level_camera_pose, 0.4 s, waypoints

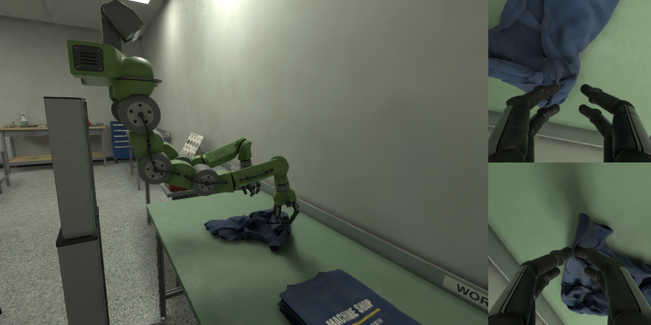R 204 475 1020, 24 96 13, -96 25 -8, 0, tips 19 -3 143, 18 13 146, -18 32 146, -18 -24 146. L 49 445 1280, 20 98 7, -63 7 78, 31, tips 18 24 146, 18 -23 146, -18 -23 146, -18 23 146. Base. Camera 1435, 1 22 98, 100 -3 0
R551619505524596513404525492000t500500500i500500500m500500500r500500500 L512611570520598507437507578031t500500500i500500500m500500500r500500500 B500500500

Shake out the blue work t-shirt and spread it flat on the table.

Rt500505498i500485493 L515620564518598507422510562031
